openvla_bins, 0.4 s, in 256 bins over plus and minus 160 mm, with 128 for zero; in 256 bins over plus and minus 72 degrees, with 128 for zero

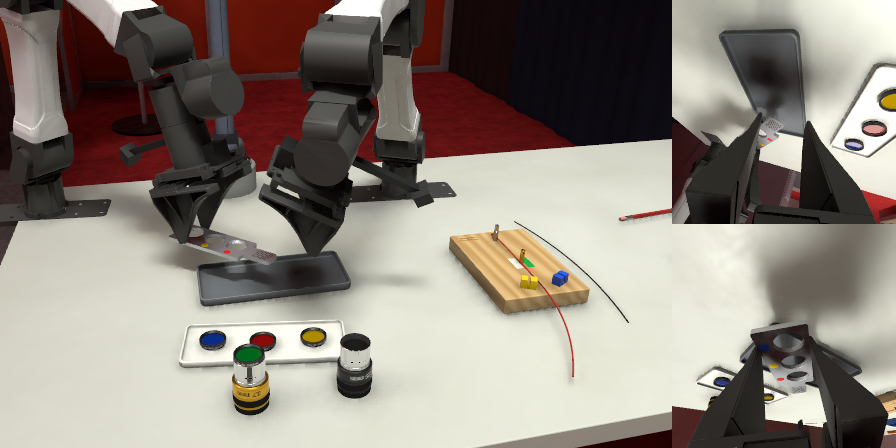R -199 6 922, 25 92 29, 45 -37 81, 47. L -23 17 843, -42 67 62, -11 63 -76, 42. Camera 472, 1 -90 -44

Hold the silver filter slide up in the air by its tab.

128 128 128 128 128 128 125 95 126 131 120 146 155 143
